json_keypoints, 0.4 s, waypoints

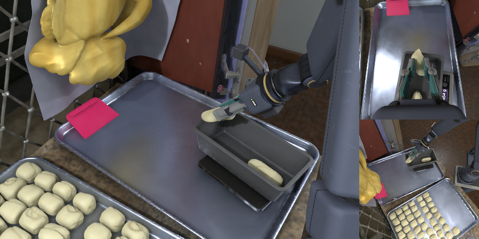R 527 -64 140, 53 39 -75, 59 -80 0, 20. Camera 29 221 600, 71 -26 -66, -30 -95 5
{"arm": {"points": [463.2, -111.0, 229.8, 515.4, -47.8, 139.9, 539.0, -79.8, 139.9]}}

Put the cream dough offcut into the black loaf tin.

{"arm": {"points": [432.3, -123.8, 187.2, 485.7, -64.9, 95.1, 507.6, -97.9, 95.3]}}
